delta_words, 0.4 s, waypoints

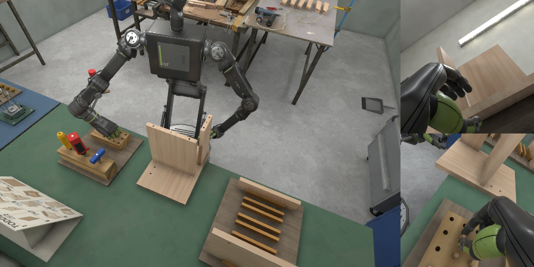R -379 898 718, 9 98 18, 91 -1 -41, 0, tips 15 39 125, 16 57 125, 7 44 66, -10 41 60, -21 40 54. L 54 973 747, -54 1 -84, 2 100 0, 42, tips 15 -18 124, 21 -75 125, 4 -75 125, -13 -76 121, -28 -78 110. Base. Camera 1778, 4 77 64, 100 -6 0

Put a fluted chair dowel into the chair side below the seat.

R right 6 up 24 near 6 cw 1t501511497i502490497m500500498r500501499l500501498 L right 0 close 1t500500500i500499501m500500500r501500500l500500500 B500500500
